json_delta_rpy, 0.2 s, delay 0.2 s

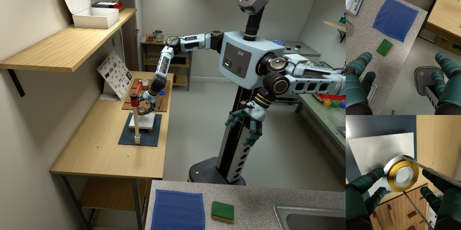R 586 -219 150, 37 -26 -89, 73 -51 46, 59, tips 19 -38 131, 19 37 131, -19 38 131, -19 -38 131. L 402 389 374, 42 -3 -91, -9 -100 0, 99, tips 19 58 131, 19 -57 131, -19 -58 131, -19 58 131. Base. Camera 909 777 886, -38 -70 -60, -89 45 4

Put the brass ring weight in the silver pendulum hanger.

{"right": {"position": {"x": -30.0, "y": 20.6, "z": 19.0}}}
